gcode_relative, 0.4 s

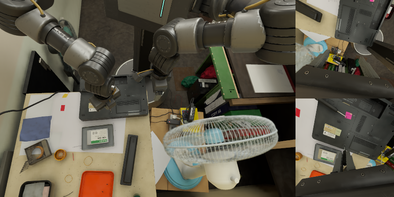R 497 -16 861, 0 0 -100, -86 51 0, 10. L 373 149 927, 0 0 -100, -91 -42 0, 92. Base. Camera 681 157 1529, -38 -3 -92, -32 94 10

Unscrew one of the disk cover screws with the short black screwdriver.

T1 G91 G1 X-0.9 Y-0.5 Z-3.4 A0.0 B-0.1 C-22.7 S0.0
